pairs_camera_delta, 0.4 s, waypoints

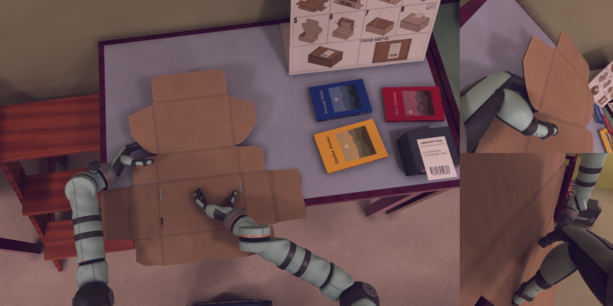R -37 116 1096, 0 -56 83, -100 -1 0, 81, tips 8 -11 102, 13 87 104, 3 90 105. L -224 -1 1098, 99 -10 4, 10 68 -73, 56, tips 13 -5 105, 17 -75 105, 4 -73 105. Base. Camera 1084, -3 -31 -95

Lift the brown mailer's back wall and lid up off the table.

R: position x=+0 y=+1 z=+7 rotation rx=-0.5 ry=+0.6 rz=-0.3 thumb thumb_x=+10 thumb_y=+1 thumb_z=+1 index index_x=+10 index_y=+4 index_z=-1 middle middle_x=+0 middle_y=+0 middle_z=+0 | L: position x=-2 y=+4 z=-28 rotation rx=+2.3 ry=-1.3 rz=+0.6 grip=+20 thumb thumb_x=+0 thumb_y=+13 thumb_z=+0 index index_x=+2 index_y=-11 index_z=+0 middle middle_x=+0 middle_y=-13 middle_z=+0 | base forward=+0 left=+0 turn_left=+0.0
